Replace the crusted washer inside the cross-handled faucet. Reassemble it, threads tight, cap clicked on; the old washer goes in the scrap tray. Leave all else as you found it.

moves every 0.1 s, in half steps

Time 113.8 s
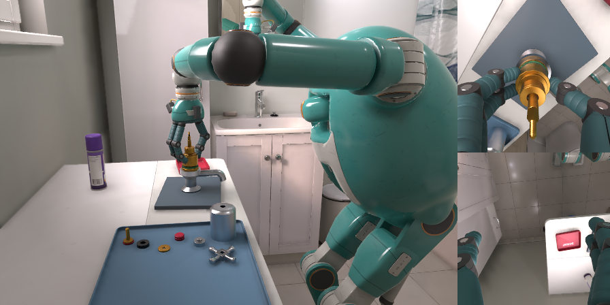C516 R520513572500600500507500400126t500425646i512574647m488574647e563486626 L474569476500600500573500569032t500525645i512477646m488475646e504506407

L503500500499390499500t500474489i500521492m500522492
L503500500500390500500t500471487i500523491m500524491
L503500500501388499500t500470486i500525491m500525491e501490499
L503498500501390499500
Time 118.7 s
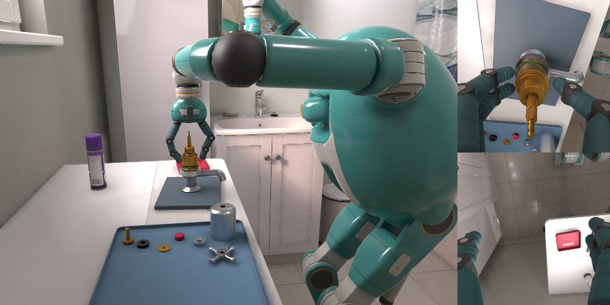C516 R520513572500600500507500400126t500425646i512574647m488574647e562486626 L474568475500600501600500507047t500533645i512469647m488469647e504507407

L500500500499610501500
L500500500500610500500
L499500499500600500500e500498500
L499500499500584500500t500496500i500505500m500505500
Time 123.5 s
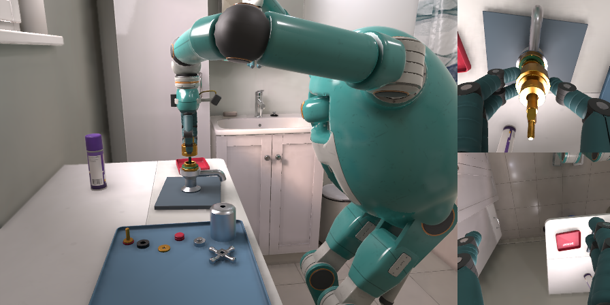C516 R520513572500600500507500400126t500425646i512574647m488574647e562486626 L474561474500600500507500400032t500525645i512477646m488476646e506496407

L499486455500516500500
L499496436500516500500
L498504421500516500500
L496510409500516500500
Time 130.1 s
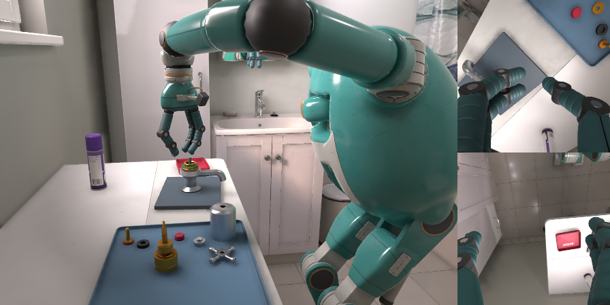C516 R520513572500600500507500400126t500425646i512574647m488574647e563486626 L473556449500600499429500430020t500519645i512482647m488482646e516494388

L499512600500506500500
L500516592501506501500
L502518582501508501500
L501520564501508499500
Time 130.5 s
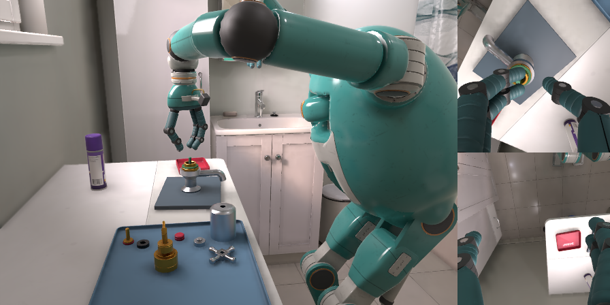C516 R520513572500600500507500400126t500425646i512574647m488574647e563486626 L473559469500600499425499433021t500519645i512482647m488482647e507496403

L501522545501506499500
L500522527501506501500
L501516513501506501500
L501508504500504500500
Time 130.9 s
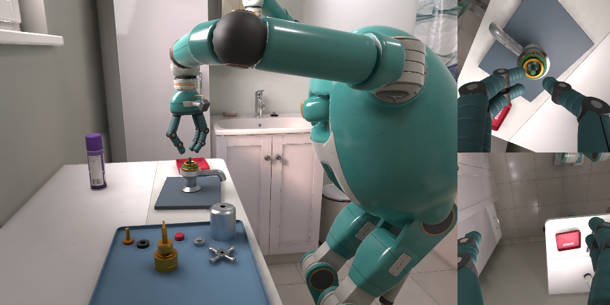C516 R520513572500600500507500400126t500425646i512574647m488574647e563486626 L473564476500600500422500437021t500519645i512482647m488482647e505499409

hold
hold
L500500500
L500502500
L500508500
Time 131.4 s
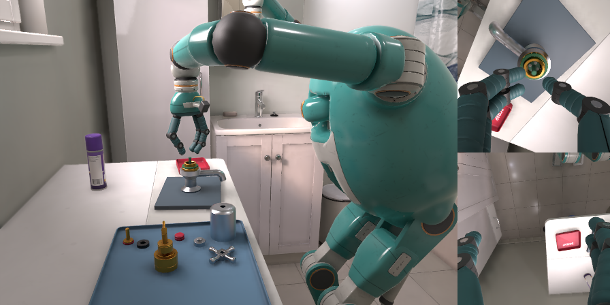C516 R520513572500600500507500400126t500425646i512574647m488574647e563486626 L473564476500600500422500437021t500519645i512482647m488482647e505499409

L501516499
L501520499
L500520500t500497500i500505500m500505500
L500516500t500496500
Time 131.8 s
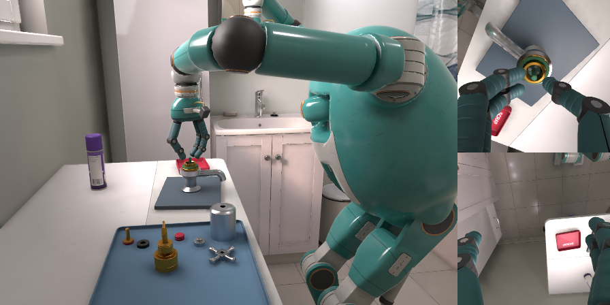C516 R520513572500600500507500400126t500425646i512574647m488574647e563486626 L473568476500600500422500437019t500519645i512483647m488482647e504501409

L500510500i500506500m500506500
Lt500496501i500506500m500506500
Lt500496501i500506500m500506500
Lt500495500i500506500m500506500
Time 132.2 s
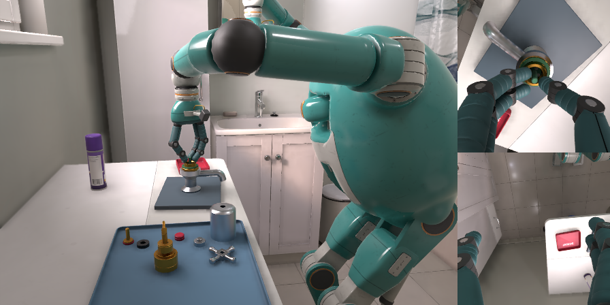C516 R520513572500600500507500400126t500425646i512574647m488574647e563486626 L473569476500600500422500437007t500514646i512490647m488490647e504502409

Lt500494500i500506500m500506500
Lt500494500
Lt500494497i500505497m500504498
Lt500483490i500514492m500512493
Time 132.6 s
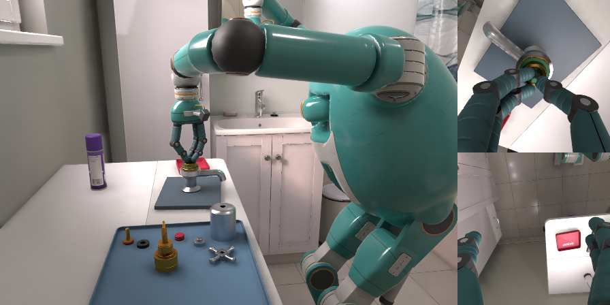C516 R520513572500600500507500400126t500425646i512574647m488574647e563486626 L473569476500600500422500437000t500510646i512493648m488495647e504502409

Lt500474483i500522487m500519489
Lt500473482i500525486m500518489
Lt500477486i500524487m500514492
Lt500485492i500517492m500508496
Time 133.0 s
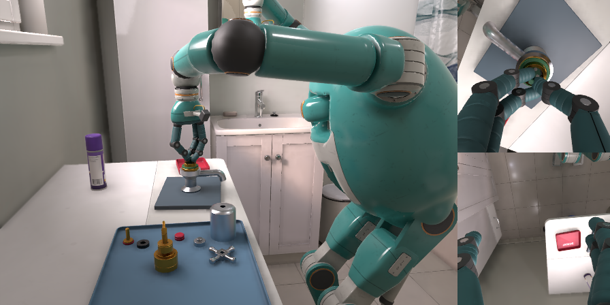C516 R520513572500600500507500400126t500425646i512574647m488574647e563486626 L473570476500600500422500437000t500506643i512493646m488502642e504502409

Lt500495498i500506498m500502499
Lt500501500i500499500m500499500
Lt500502500i500498500m500498500
Lt500503500i500497500m500497500
Lt500501500m500497500
Li500498499
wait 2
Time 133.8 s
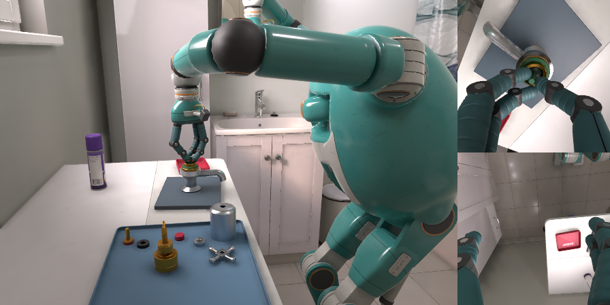C516 R520513572500600500507500400126t500425646i512574647m488574647e563486626 L473569476500600500422500437000t500510644i512488646m488498643e504502409

hold
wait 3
L501500504t500501500i500499500m500495501
L503500506t500498501i500503500m500497503
L501500504i500504500
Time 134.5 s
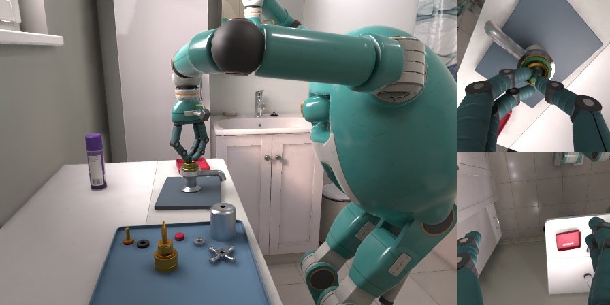C516 R520513572500600500507500400126t500425646i512574647m488574647e563486626 L474569477500600500422500437002t500510645i512489646m488495644e504502409

Lt500502501
Li500504500m500502501
Lt500496498i500502499m500501499
Lt500490496i500505497m500504497
Lm500504498
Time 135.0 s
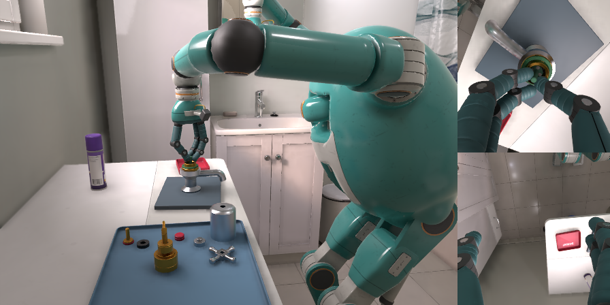C516 R520513572500600500507500400126t500425646i512574647m488574647e563486626 L474569477500600500422500437000t500509645i512491646m488497645e504502410

Lt500494498i500504498m500501499
hold
Lt500496499i500505498
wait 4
Lt500492496i500508497m500503499
L500498500t500488494i500511496m500507498
L500496500t500488494
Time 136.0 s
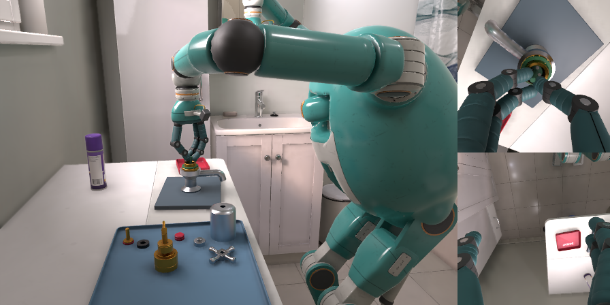C516 R520513572500600500507500400126t500425646i512574647m488574647e563486626 L473569477500600500422500437000t500508645i512491646m488498644e504502410

L500494500t500488494i500512495m500506497
L501490501t500486493i500514494m500507497
L501486501t500483491i500516492m500509495
L500486500t500481489i500518491m500510494
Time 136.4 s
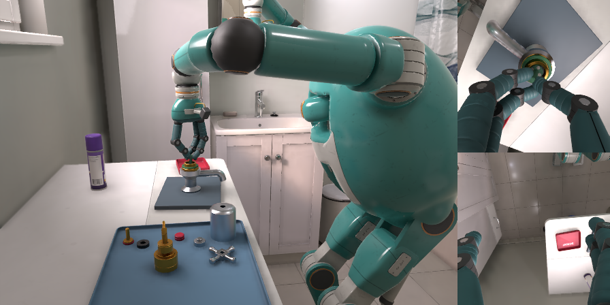C516 R520513572500600500507500400126t500425646i512574647m488574647e563486626 L474568477500600500422500437000t500507645i512491646m488500644e504501410

L500488500t500478487i500520489m500512493
L500484500t500476485i500523488m500514492
L500484500t500475484i500524487m500515491
L500486500t500475484i500525486m500515491
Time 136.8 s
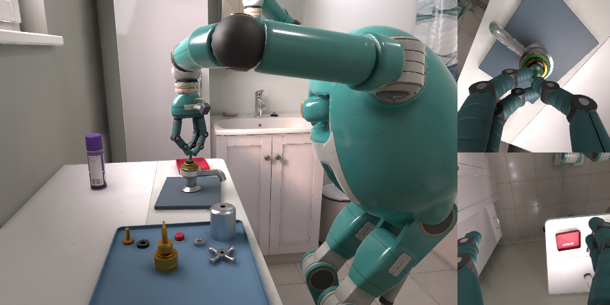C516 R520513572500600500507500400126t500425646i512574647m488574647e563486626 L474566477500600500422500437000t500505644i512491646m488501643e504500409

L500488500
L500492500
hold
hold
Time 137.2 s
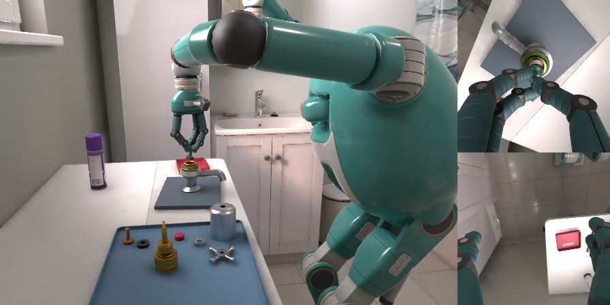C516 R520513572500600500507500400126t500425646i512574647m488574647e563486626 L473563477500600500422500437000t500505644i512491646m488502643e505499409

L500492506t500478487i500522489m500513493
L499484514t500483491i500518492m500509496
L500486530t500487493i500515493m500506497
L499498547t500489495i500513494m500504498
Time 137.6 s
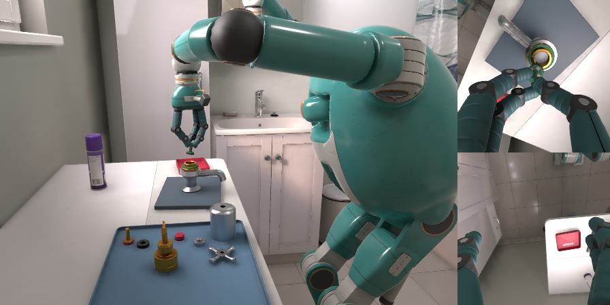C516 R520513572500600500507500400126t500425646i512574647m488574647e563486626 L473561482500600500422500437000t500506644i512491647m488501644e504498412

L498508564t500491496i500512495m500503498e487502557
L495516575t500492496i500511495m500502498e488502570
L496524585t500493497i500510496m500502499
L496532590i500509496
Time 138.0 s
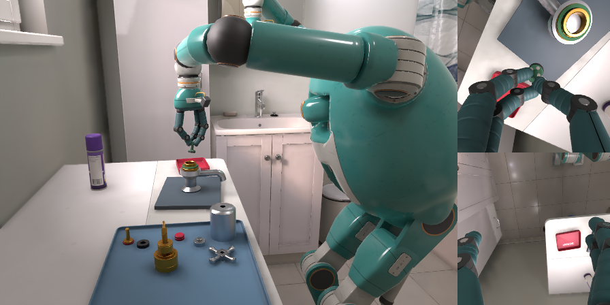C516 R520513572500600500507500400126t500425646i512574647m488574647e562486626 L473564496500600500422500437000t500507645i512491647m488500644e501499428

L497542592t500494497m500502500
L496544588m500501500
L496546579i500510495
L498544569
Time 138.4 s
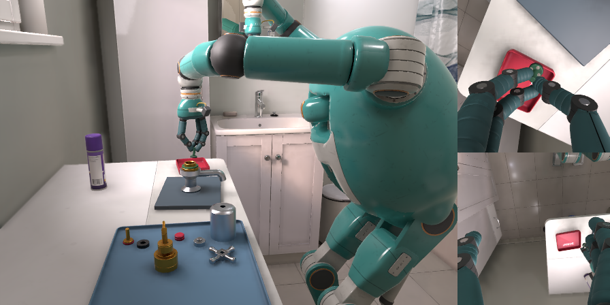C516 R520513572500600500507500400126t500425646i512574647m488574647e562486626 L472575517500600499422500437000t500507645i512491646m488500644e502506448

L499542555i500509496
L498536540
L499530525t500494497
L499524514
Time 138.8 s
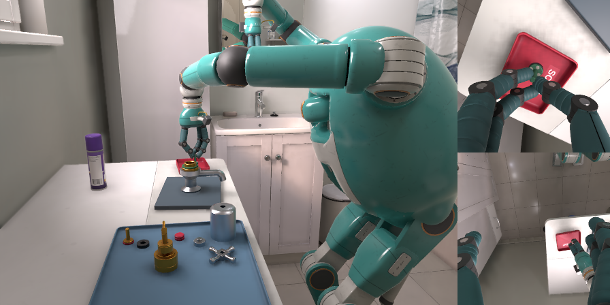C516 R520513572500600500507500400126t500425646i512574647m488574647e562486626 L472582525500600499422500437000t500507645i512491646m488500644e505512459

L498518507
L498512504
hold
hold
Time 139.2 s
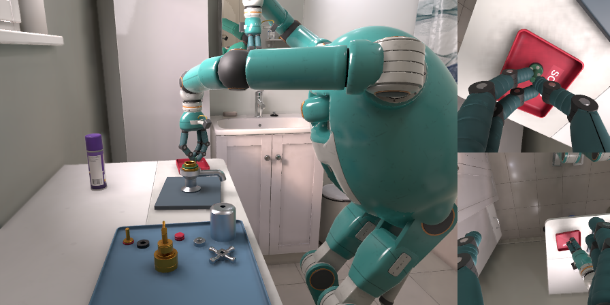C516 R520513572500600500507500400126t500425646i512574647m488574647e563486626 L472585526500600500422500437000t500507645i512491646m488500644e505514461

hold
L500502500
L500506500
L500508500
L500508500
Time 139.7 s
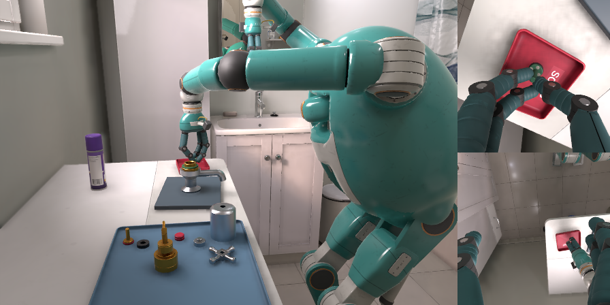C516 R520513572500600500507500400126t500425646i512574647m488574647e563486626 L471586526500600500422500437000t500507645i512491646m488500644e505514461

L500506500
L500506500
L500506500t500497499i500504499
Lt500500501i500500501m500501500
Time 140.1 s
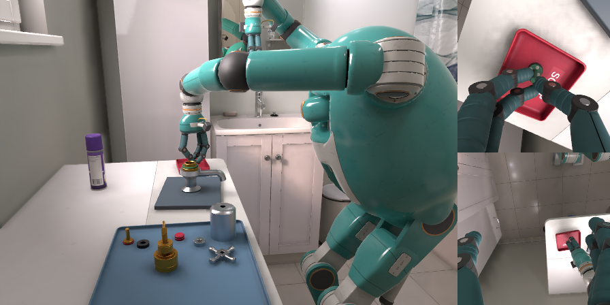C516 R520513572500600500507500400126t500425646i512574647m488574647e563486626 L471587526499600500422499437000t500508645i512491646m488500644e505515461

L500500500t500502500i500498500m500498500
Lt500503499i500497499m500496500
Lt500504499i500496499m500495500
Lt500508500i500492500m500488501
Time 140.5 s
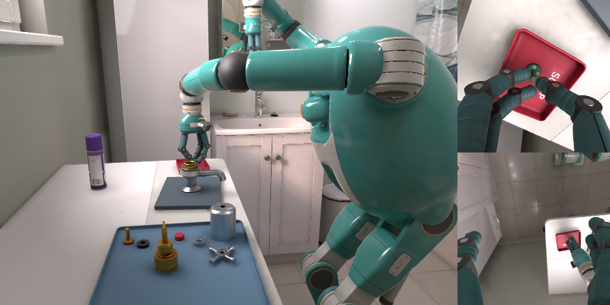C516 R520513572500600500507500400126t500425646i512574647m488574647e563486626 L471587526500600500422500437001t500511645i512488646m488497644e505515461

Lt500508501m500487502
Lm500489502
Lm500493501
hold
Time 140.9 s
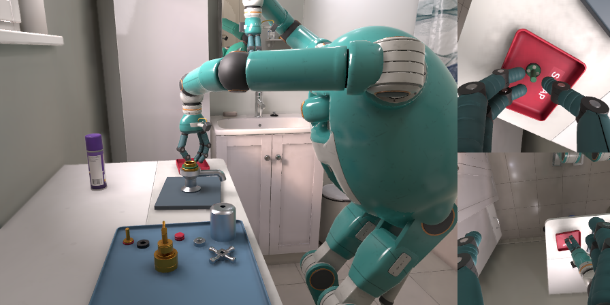C516 R520513572500600500507500400126t500425646i512574647m488574647e563486626 L471587526500600500422500437019t500518646i512482646m488484646e505515461

L501500499t500501500
Lm500499500
hold
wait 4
L500486500
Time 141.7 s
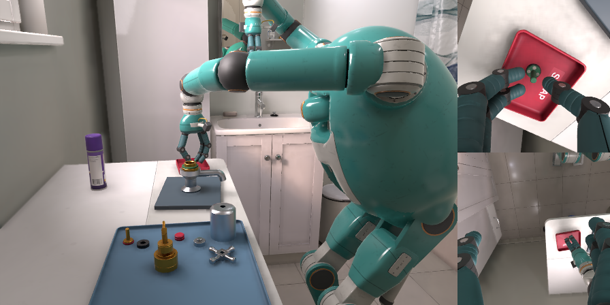C516 R520513572500600500507500400126t500425646i512574647m488574647e563486626 L472587526500600500422500437020t500519646i512481646m488482646e505515461

L499470499
L498456491500498500500
L497450481500496500500
L492448459501496499500
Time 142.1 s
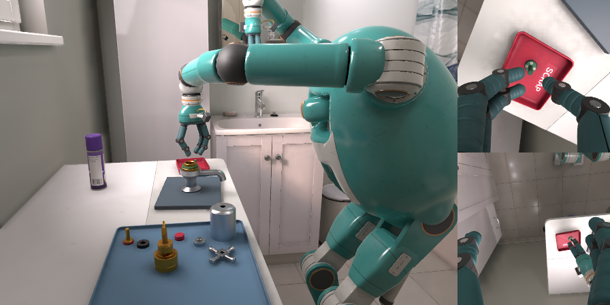C516 R520513572500600500507500400126t500425646i512574647m488574647e563486626 L471578524499600500423499436020t500519646i512481646m488482646e504510458

L486452434501494499500
L482460414500494500500
L481466404500496500500
L480472397499496499500
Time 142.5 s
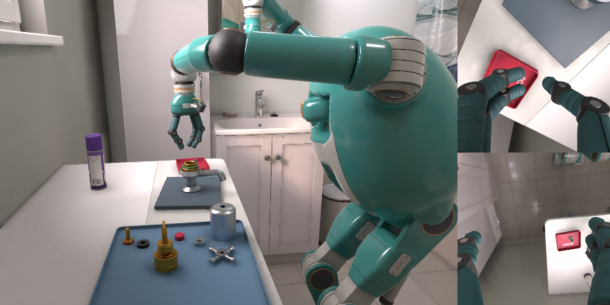C516 R520513572500600500507500400126t500425646i512574647m488574647e563486626 L468570509499600500425500434020t500519646i512481646m488482646e501503439

L478478396499494499500
L477484397500494500500
L478488396500494500500
L478492393499494499500
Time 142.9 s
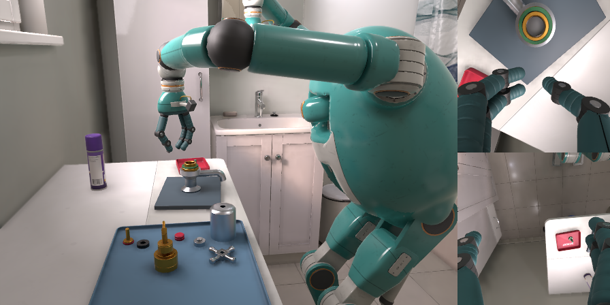C516 R520513572500600500507500400126t500425646i512574647m488574647e563486626 L462565483499600500429500430020t500519646i512481646m488482646e502500419

L478496393499496499500
L478498396500496500500
L477500394500494500500
L477504394499494499500
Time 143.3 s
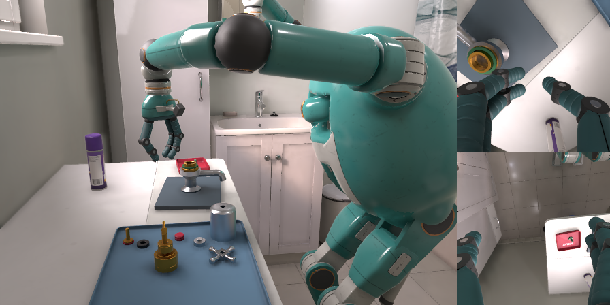C516 R520513572500600500507500400126t500425646i512574647m488574647e563486626 L458564459500600501431500427020t500519646i512481646m488482646e507500403

L478508396499494499500
L477512397500496500500
L475516395500496500500
L478520396499494501500
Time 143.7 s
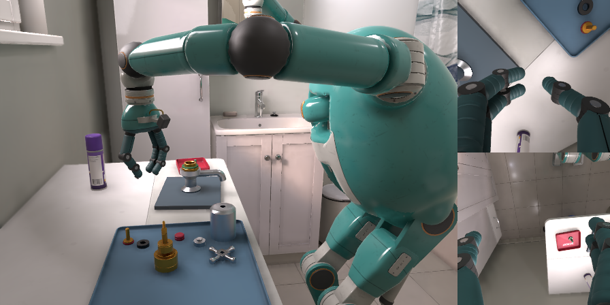C516 R520513572500600500507500400126t500425646i512574647m488574647e563486626 L453567436501600500434501425020t500519646i512481646m488482646e512502391

L479526400499494501500e520508466
L480534410500494500500e517510474
L481538423500494500500
L487540444
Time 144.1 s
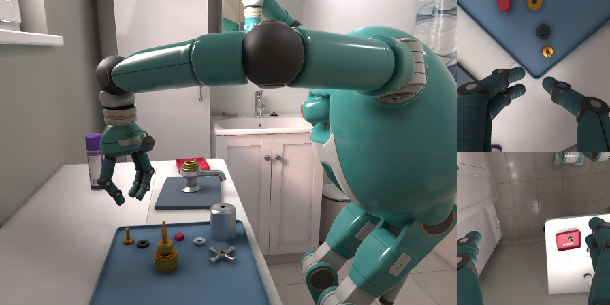C516 R520513572500600500507500400126t500425646i512574647m488574647e563486626 L448574416500600500437501422020t500519646i512481646m488482646e516505385

L493540463499496501500
L497532481499494501500
L498522491500494500500
L499512499
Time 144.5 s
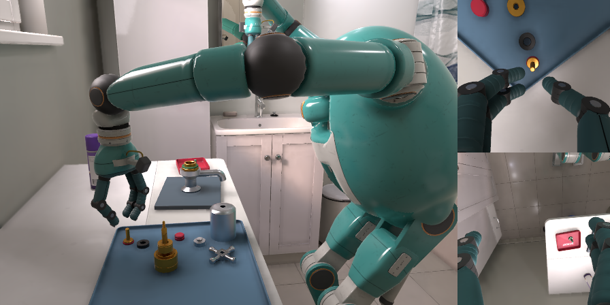C516 R520513572500600500507500400126t500425646i512574647m488574647e563486626 L447581411500600500440500420020t500519646i512481646m488482646e516509384

hold
hold
hold
L506506500
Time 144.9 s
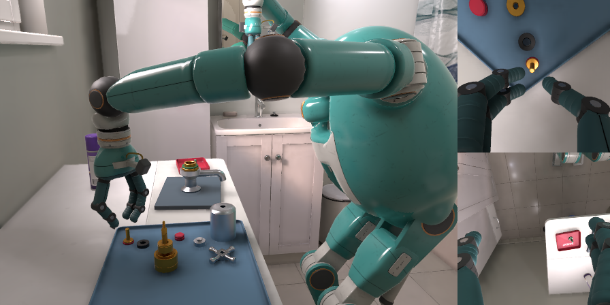C516 R520513572500600500507500400126t500425646i512574647m488574647e562486626 L447581411500600500441500420020t500519646i512481646m488482646e516509384

L510514502
L507520502
L503520500t500496500i500504500m500503500
L501518501t500495500m500504500
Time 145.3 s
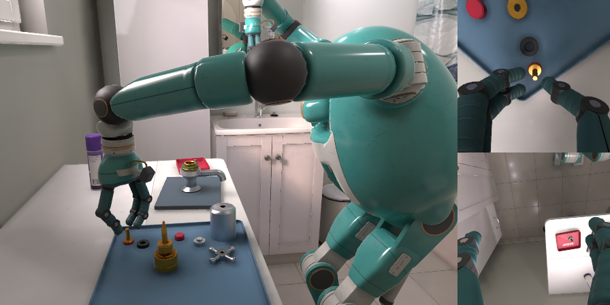C516 R520513572500600500507500400126t500425646i512574647m488574647e562486626 L449585411500600500441500420019t500519646i512482646m488483646e516511384

L500512500t500495500i500505500
Lt500495500i500505500m500504500
Lt500495500i500505500m500504500
Lt500495500i500505500m500504500
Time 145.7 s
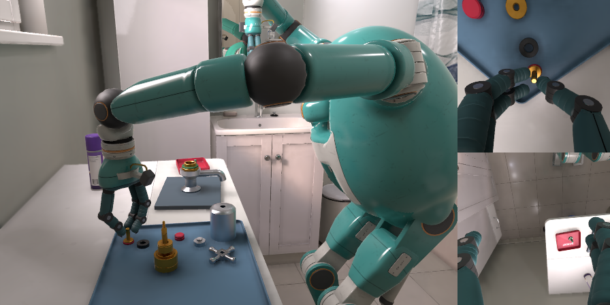C516 R520513572500600500507500400126t500425646i512574647m488574647e562486626 L449587411500600500441500420006t500511646i512489647m488488646e516511384

Lt500495500i500505500m500504500
Lt500495500i500505500m500504500
Lt500500499i500501500m500504500
Lt500501499i500500499m500504500
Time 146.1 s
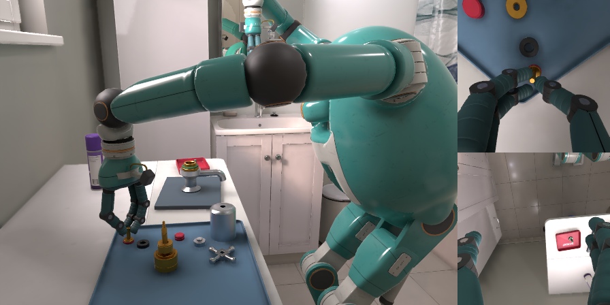C516 R520513572500600500507500400126t500425646i512574647m488574647e562486626 L449586411500600500441500420001t500509646i512491647m488493646e516511384

Lt500497499i500503499m500500499
Lt500493498i500505498m500501499
Lt500490496i500507497m500503498
L500498500t500490496i500509497m500504498
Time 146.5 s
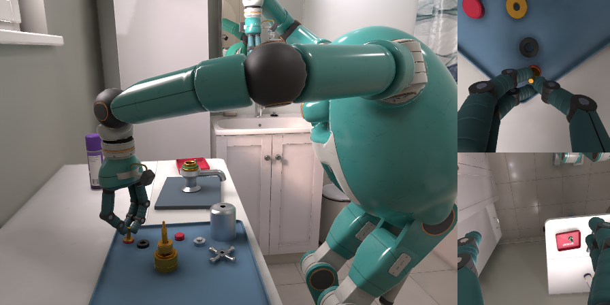C516 R520513572500600500507500400126t500425646i512574647m488574647e562486626 L449586411500600500441500420000t500506645i512490647m488495645e516511384

L500486500500498500500t500492497
L501470501i500510496
L501454504501496499500
L502442509
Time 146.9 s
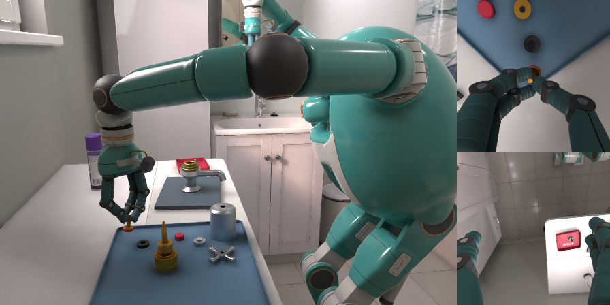C516 R520513572500600500507500400126t500425646i512574647m488574647e562486626 L449579412501600501442501418000t500506645i512490647m488496644e517509383

L508428520500496497500
L515420535500496497500
L520422552501496499500
L526432568501496499500
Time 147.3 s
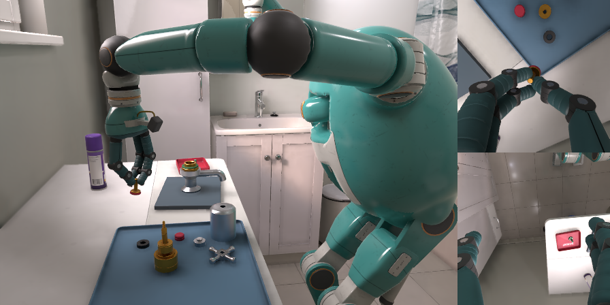C516 R520513572500600500507500400126t500425646i512574647m488574647e562486626 L452562421501600501445502417000t500506645i512490647m488496644e517501384

L531446582502496496500
L534460591502496496500
L535476595501496499500e483478532
L536488597501496499500
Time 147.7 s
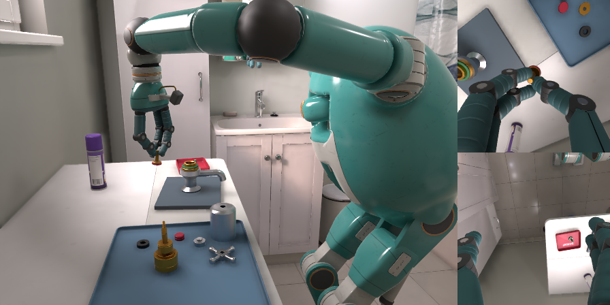C516 R520513572500600500507500400126t500425646i512574647m488574647e563486626 L460554441503600502448503415000t500506645i512490647m488496644e515496389

L536498597503496497500
L536508597502496496500
L534514594501496499500
L534520588501496499500
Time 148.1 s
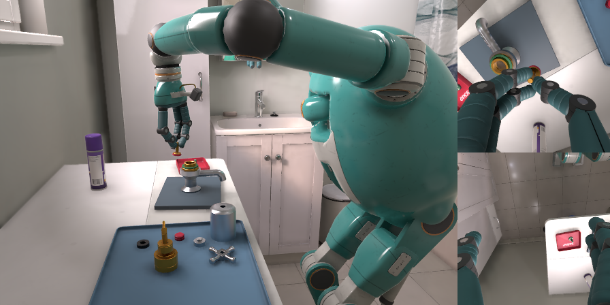C516 R520513572500600500507500400126t500425646i512574647m488574647e563486626 L468556462504600503450505413000t500506645i512490647m488496644e509495398

L528524572503496497500
L521526556503496497500
L515524540503494497500
L509520527
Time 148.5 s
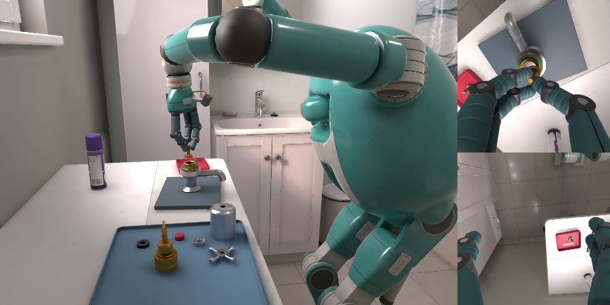C516 R520513572500600500507500400126t500425646i512574647m488574647e563486626 L472562474506600505454507412000t500506645i512490647m488496644e506498406

L505516514501496499500
L503514506501496499500
hold
hold
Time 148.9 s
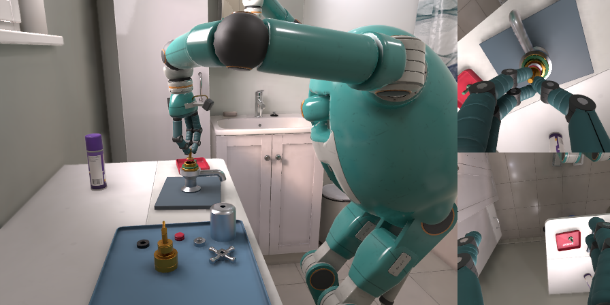C516 R520513572500600500507500400126t500425646i512574647m488574647e563486626 L473564475507600506455508411000t500506645i512490647m488496644e505499407

hold
L499500499502500496500
L496502498505500490500
L496506498505500490500
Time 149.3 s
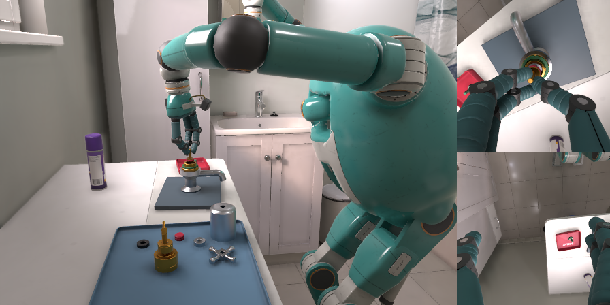C516 R520513572500600500507500400126t500425646i512574647m488574647e563486626 L472564475511599508456512411000t500506645i512490647m488496644e505500407

L497508497
L500510500
L500510500
L500510500t500494497i500511495
